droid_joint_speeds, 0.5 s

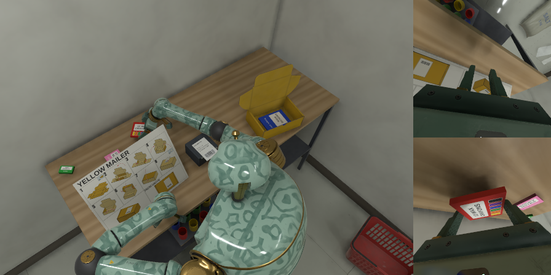R joints 65 25 -33 56 74 -77 3, 729 -272 853, 51 27 -82, -46 89 0, 92. L joints 98 26 -104 133 92 -104 141, 386 74 878, 32 -2 -95, 3 100 -1, 32. Torso joints 271. Base. Camera -13 384 2057, 29 -52 -80, -86 -51 1

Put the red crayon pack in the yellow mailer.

[-0.35, 0.70, 0.20, 1.13, 0.48, -0.52, 0.70, 0.19, 0.00, 0.00, 0.00, 0.00, 0.00, 0.00, 0.00, 0.71, 0.000, 0.000, 0.000, 0.000]
